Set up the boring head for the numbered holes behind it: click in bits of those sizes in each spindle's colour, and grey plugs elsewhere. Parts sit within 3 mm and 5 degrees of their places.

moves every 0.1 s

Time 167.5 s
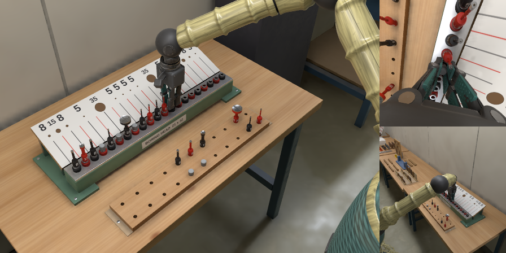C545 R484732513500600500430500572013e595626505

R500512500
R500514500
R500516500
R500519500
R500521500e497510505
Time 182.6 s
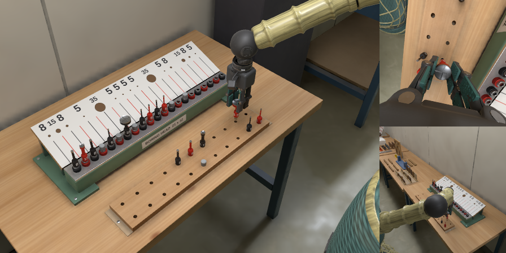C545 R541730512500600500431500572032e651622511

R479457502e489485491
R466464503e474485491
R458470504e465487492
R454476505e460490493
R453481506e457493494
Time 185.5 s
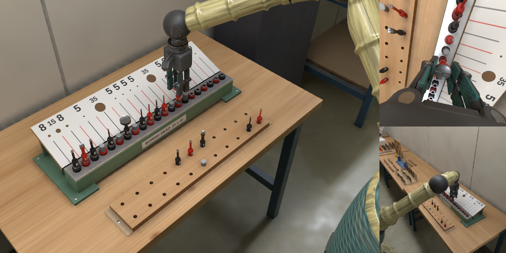C545 R490720519500600500430500572032e603621505

R500506499
R500507500
R500508500
R500509500
R500509500500500500500
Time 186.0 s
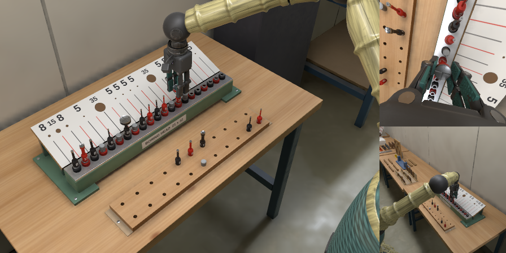C545 R490722519500600500430500572032e602621505

R500511500
R500514500
R499501501
R500500501
R500500500
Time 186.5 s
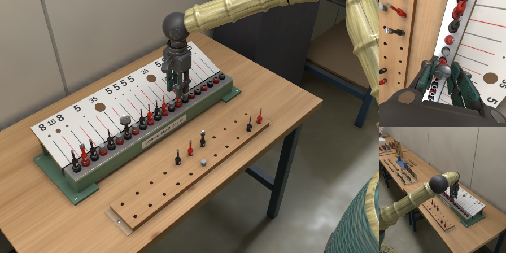C545 R490722519500600499430500572032e602621505

hold
hold
hold
R501499500
R501498500
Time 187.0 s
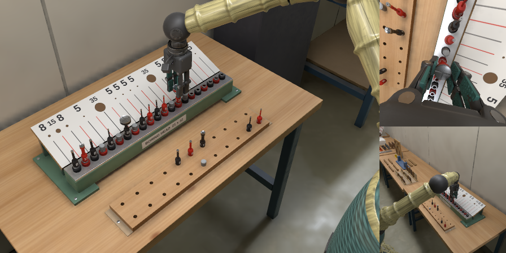C545 R490722519500600500430500572032e602621505

hold
hold
R500498500500500499518
hold
hold
R500499499
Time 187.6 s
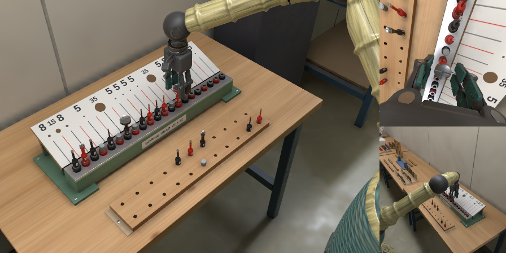C545 R490721519500600499430500572050e602621505

R500496499
R500489499
R501480499
R502473499
R510472498
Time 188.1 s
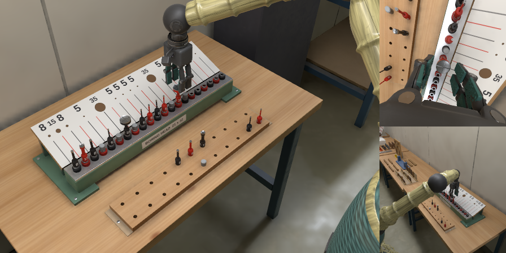C545 R491714519500600500430500572050e604618503

R525477497e530490501
R539484496500500500480e542491505
R548490495e548492505
R550496493e551495505
R552501493e551499505
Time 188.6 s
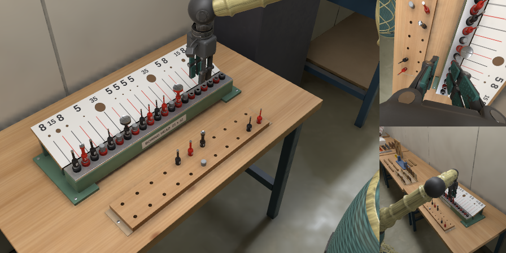C545 R511706516499600500430500572030e627613505

R552505494e551502505
R552508494e550506504
R551512494e550509504
R550515494e548512504
R549519494e546516505
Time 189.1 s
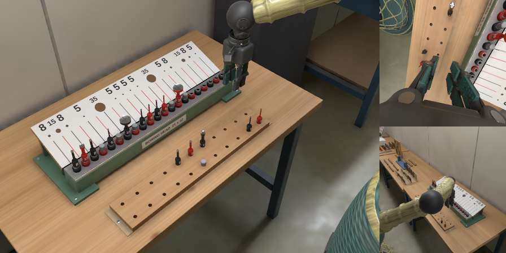C545 R539711514499600500430499572030e654617507

R547523494e544519505
R542530495e538521505
R536537495e530522506
R526543496e517521508
R515547498e503517509
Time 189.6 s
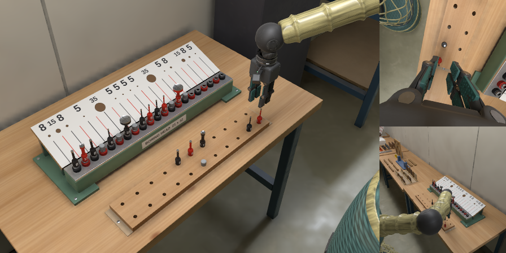C545 R560728511499600500430500572030e673629511

R506546499e492513510
R501538499e489510509
R500527499e490507507
R501518499
R500509500
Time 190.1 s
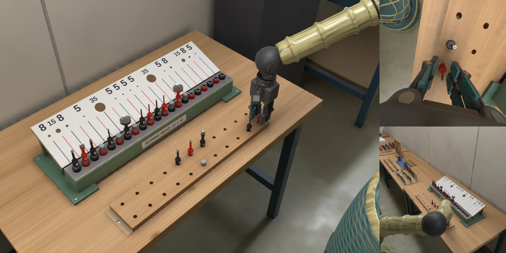C545 R562747511500600500430500572030e668634515

R500503500
R500500499
hold
hold
hold
R500502499
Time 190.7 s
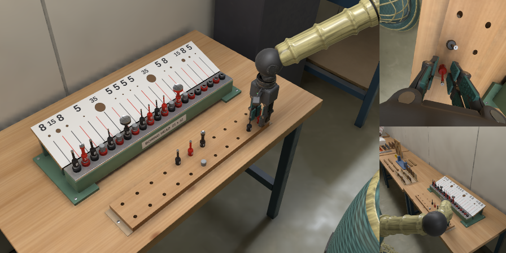C545 R562748511500600500430500572030e668634515

R500505499
R500506499
R500504500
hold
hold
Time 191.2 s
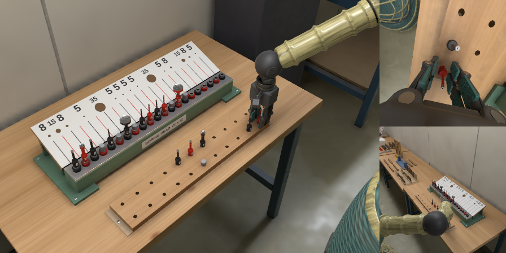C545 R562750511500600500430500572030e667634515

R500499499500500500470
hold
hold
hold
R499499500
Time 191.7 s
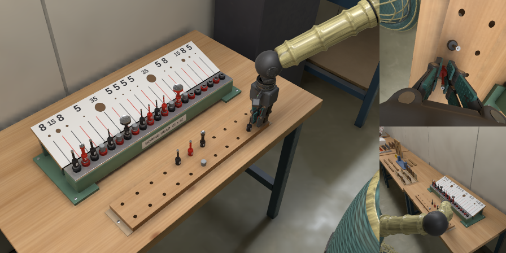C545 R562750511500600500430500572013e667634515

R499493500
R499484499e507497497
R499471499e511494494
R496461500e510489491
R485458504e496484492
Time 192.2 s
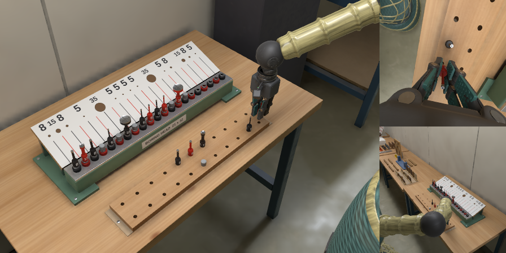C545 R561739511500600500430500572013e671632513

R472461508e481481495
R462469512e468481497
R458475513e462482497
R455480514e458486498
R453483514e457489499
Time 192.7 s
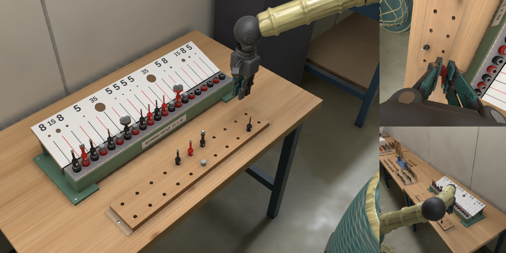C545 R541723517501600499430501572013e653622511

R452487515e455492499
R452490515501500501500e455495498
R452493515e454499498
R452497515e453502498
R454503515e455505499
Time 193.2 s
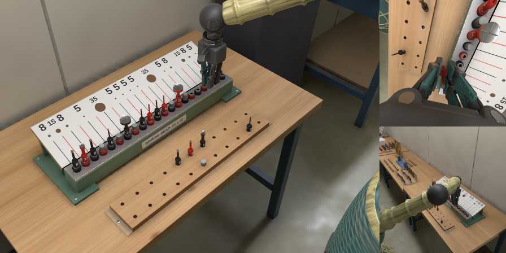C545 R515718525501600499430501572013e628620510

R460509514e459508500
R472515510e471510501
R485519505
R495517502
R500511501
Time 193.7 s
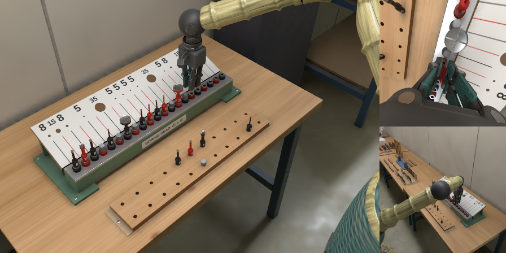C545 R502726530500600500430500572013e613625510

R501506500
hold
hold
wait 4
R500500499
R499502499
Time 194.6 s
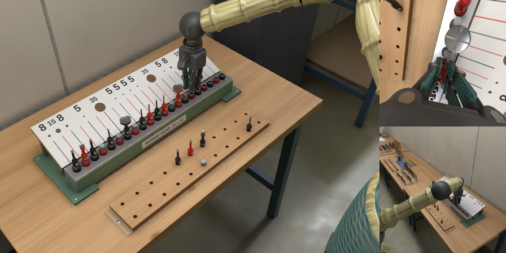C545 R502727530500600500430500572013e613625511

R499503499
R499502499
R500502499
R500503499
R500505499
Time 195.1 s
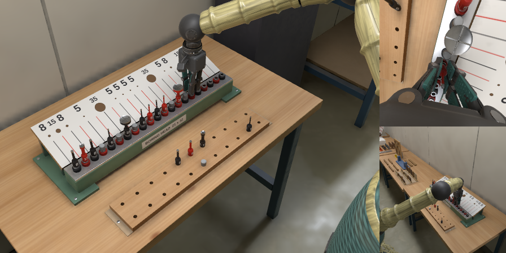C545 R502729530500600500430500572013e612626511

R500506500
R500506500
R500506500
R500507500
R500509500
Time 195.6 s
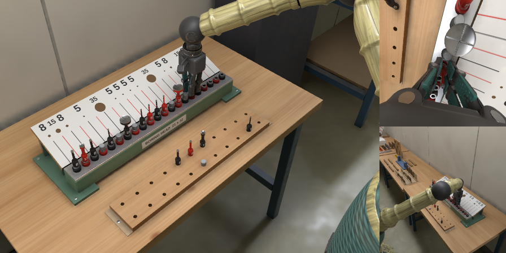C545 R502731530500600500430500572013e611626511

R500510500
R500510500
R500512500
R500514500
R500517500
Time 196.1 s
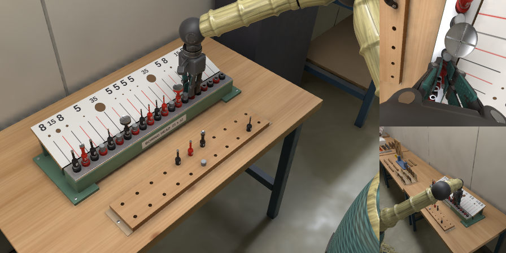C545 R502732530500600500430500572013e611627511

R500519500
R499502501
hold
R499502500
hold
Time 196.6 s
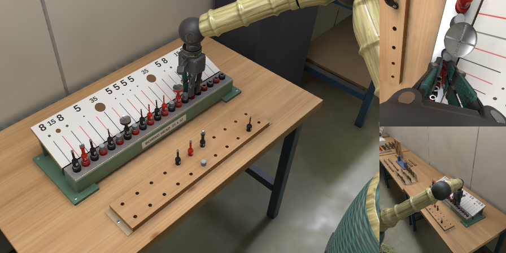C545 R502732530500600500430500572013e611626511

R499502500
hold
hold
R500500499
R500499499
R500498499
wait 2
R500498499500500500517
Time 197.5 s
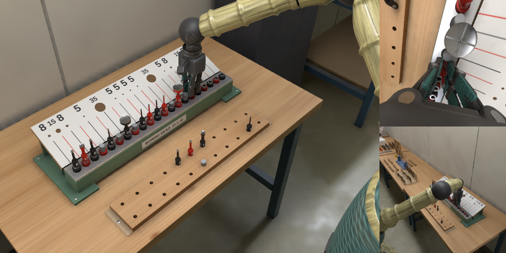C545 R502732530500600500430500572013e611626511

hold
hold
hold
R500497500
R500489500
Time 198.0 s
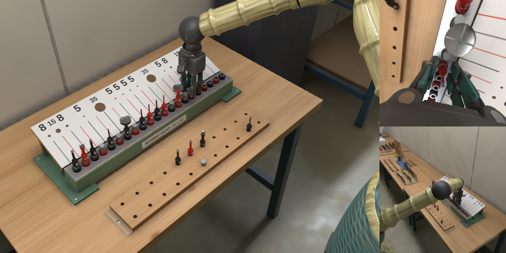C545 R502731530500600500430500572030e611626511

R500477499
R500462499e509489495
R499453497e510486493
R499450490e509482490
R497456479e505480488
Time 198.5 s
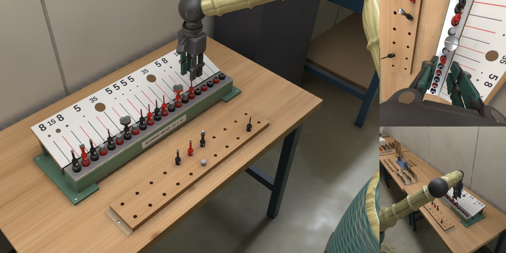C545 R501709527500600500430500572030e615619507

R494468464e500481486
R491481453
R491493448
R491502446
R491510446e486490488
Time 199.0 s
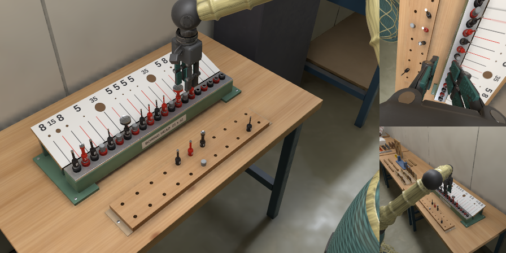C545 R497703501500600501430500572030e613609499

R491515447e484493489
R491520449e481494489
R492524450e478496488
R492527452
R492532456
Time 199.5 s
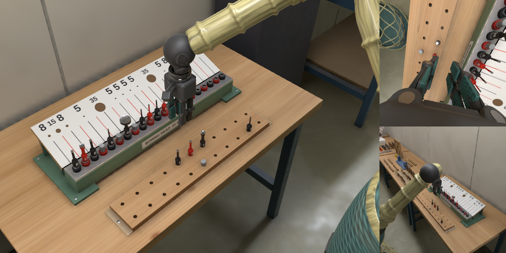C545 R493716474500600501430500572030e601605491

R493537461
R495542469e472509494
R497547483
R499548494
R500543499
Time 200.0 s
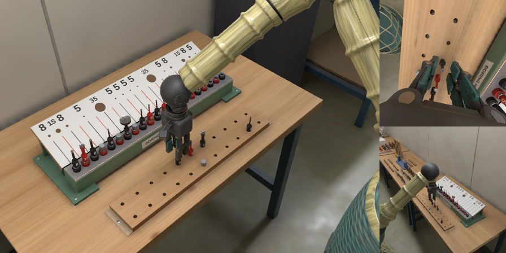C545 R491740463501600500430500572030e586610488

R500533500
R500521500e491510505
R500512500e496507504
R500505500e498503502
Re500501500
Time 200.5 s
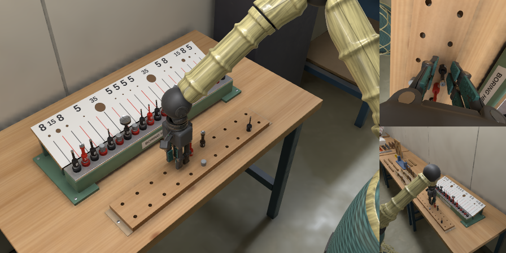C545 R491748464500600500430500572030e581615489

hold
hold
hold
R500503500
R500506500
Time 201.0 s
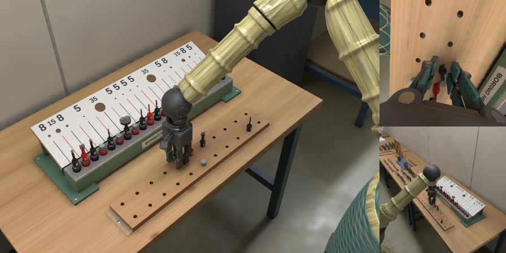C545 R491749463500600500430500572030e581615489

R500506500
R500503500
hold
R500500500500500500470
hold
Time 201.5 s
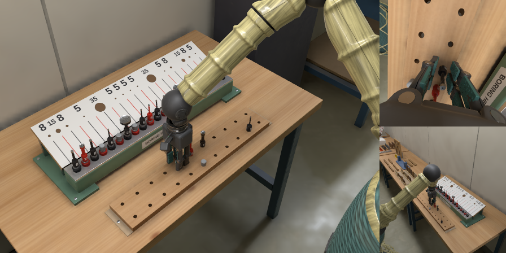C545 R491750464500600500430500572024e580615489

hold
hold
R500498500
R500491500
R500481500
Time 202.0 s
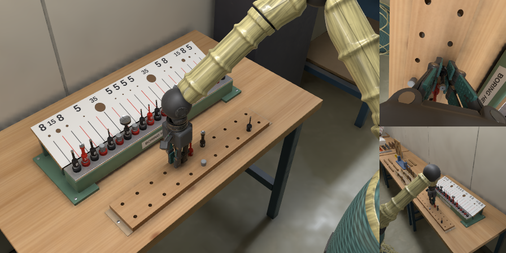C545 R491748464500600500430500572013e581615489

R501467502
R502458507
R505456520e531489509
R508460534
R510467544
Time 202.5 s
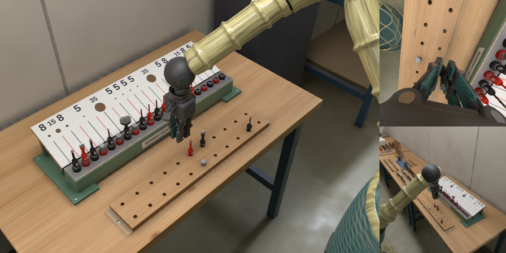C545 R493727475500600500430500572013e594609492

R511471547
R512475548e530505516
R512477551e528507516
R512481553e525508515
R512483552
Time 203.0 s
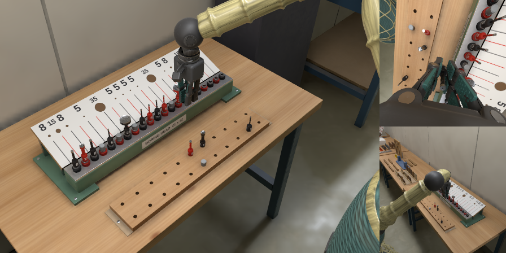C545 R500714502500600499430500572013e611611500

R512484552
R512485552
R512489552e515511512
R511493548e512513512
R509499539
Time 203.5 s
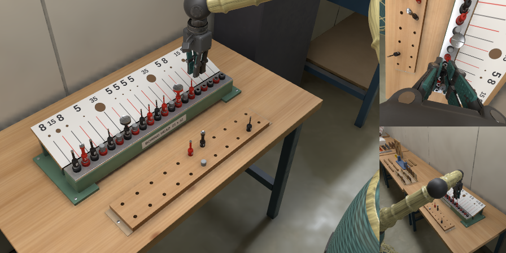C545 R506709529500600499430501572013e620617507

R506505528
R503516514
R501528505
R500535501
R499534499e495513507
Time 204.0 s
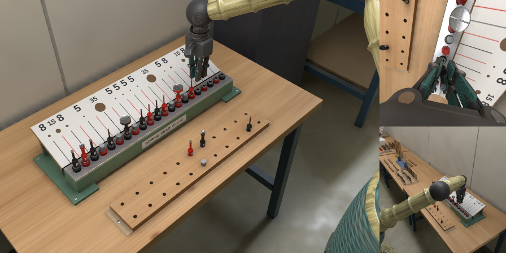C545 R508721535500600500430500572013e618622510

R499526498
R500515499
R500506499
hold
R500499499
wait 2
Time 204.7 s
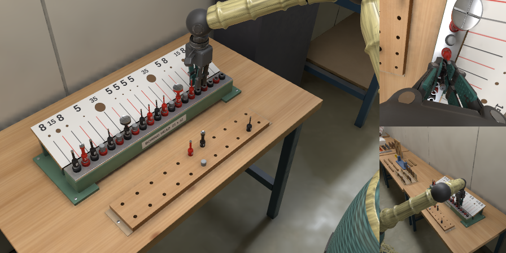C545 R508728535500600500430500572013e617625512

R500500500
R500501500
R500503499
R500505499
R500505499
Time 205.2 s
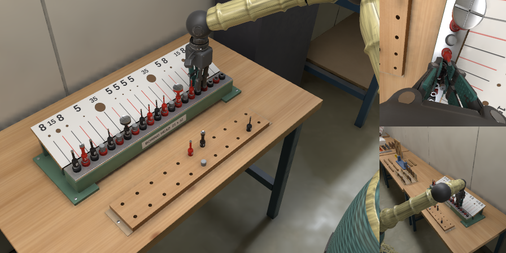C545 R508729535500600500430500572013e617626512

R500505500
R500505500
R500506500
R500507500
R500507500
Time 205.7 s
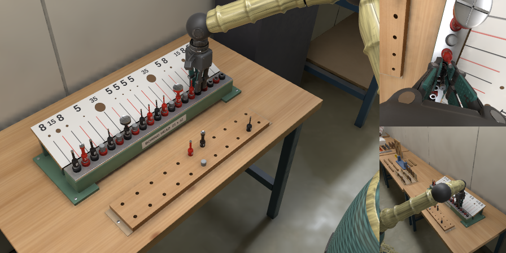C545 R508731535500600500430500572013e616626512

R500509500
R500510500
R500510500
R500512500
R500514500
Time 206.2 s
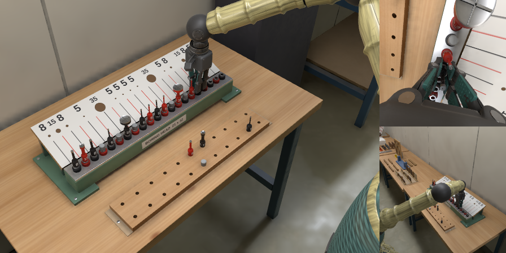C545 R508732535500600500430500572013e615627512

R500517500
R500519500
R499502501
hold
R500502500
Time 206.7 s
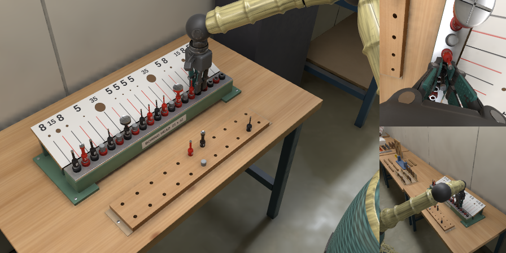C545 R507732535500600500430501572013e615626512

hold
R499502500
hold
R500501500
R500500499
R500498499
hold
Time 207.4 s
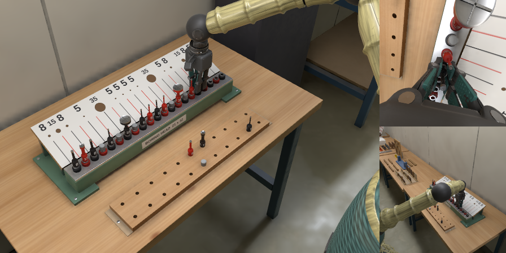C545 R508732535500600500430500572013e616626512

hold
R500498499500500500517
hold
hold
hold
R500496500
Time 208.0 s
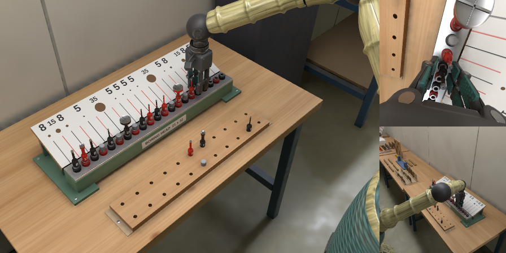C545 R508732535500600500430500572030e616626512

R500488500
R500475499
R500461499e509488495
R500456499e510488494
R500462498
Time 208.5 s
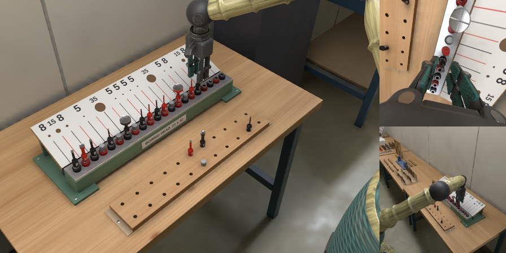C545 R508717535500600500430500572030e619621510

R500473489
R500482474
R502492459
R502500450e504487491
R502507447e502489492
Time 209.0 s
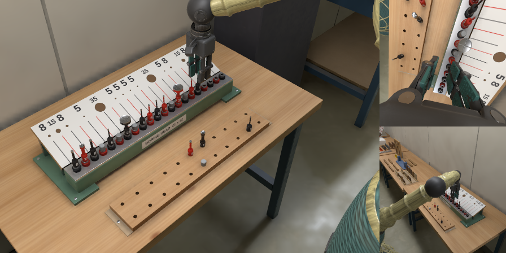C545 R508709519500600500430500572030e622614505

R502512446e498489491
R503516447
R503518447
R502519448
R502521449e486493491
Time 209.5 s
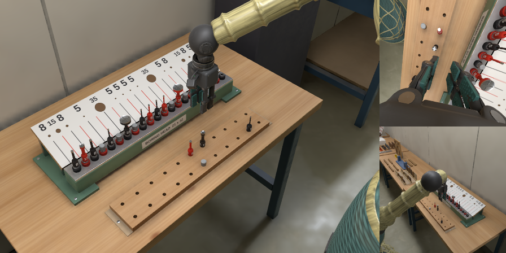C545 R510718491500600501430500572030e618607498

R502524451
R502528452
R502532455
R502536460e472501492
R502538472
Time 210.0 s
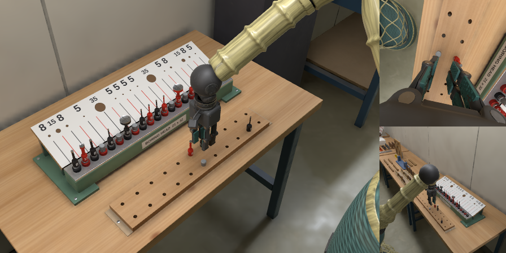C545 R511734466500600501430500572030e604605492

R501537485
R500530494
R499520498
R500510501
R500503501
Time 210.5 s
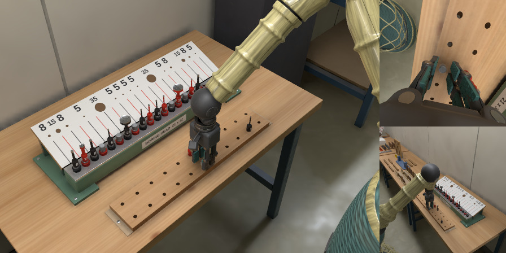C545 R511748463500600500430500572030e595608491

hold
R500500499
hold
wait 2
R500502500
R500505500
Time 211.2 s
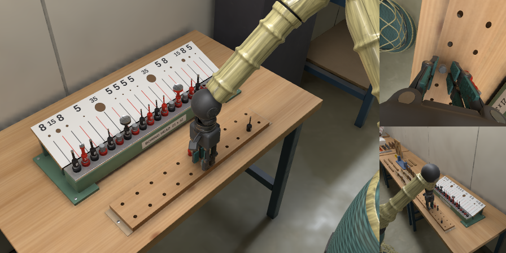C545 R511749463500600500430500572030e594608491

R500505500
R500503500
R500501499
hold
hold
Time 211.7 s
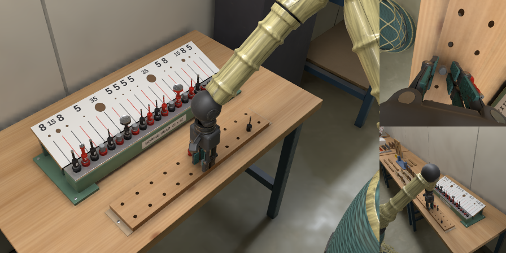C545 R511750462500600500430500572030e593609491

R500500500500500500470
hold
hold
hold
R500498500
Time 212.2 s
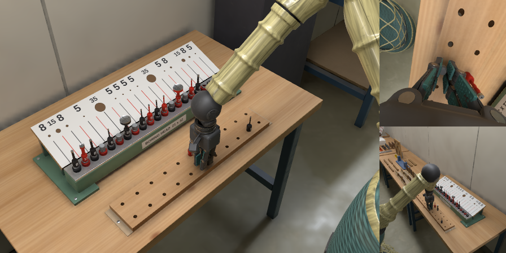C545 R511750463500600500430500572013e593609491

R500491500e507499503
R500481500e514496503
R500466502e523490501
R500454506e531487501
R501450517
